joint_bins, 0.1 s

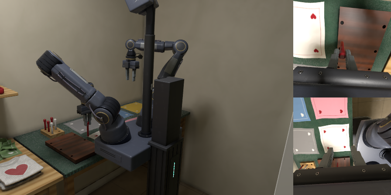R joints -42 -13 -10 112 -19 92 -55, 263 -186 403, 0 0 -100, -100 0 0, 45. L joints 24 37 52 128 -60 57 72, 331 120 155, 1 0 -100, 0 100 0, 17. Torso joints 572. Base. Camera -712 883 680, 59 -76 -27, -78 -62 4

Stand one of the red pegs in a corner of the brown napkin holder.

128 128 128 128 128 128 128 103 126 125 130 138 127 124 138 0 128 128 128 128
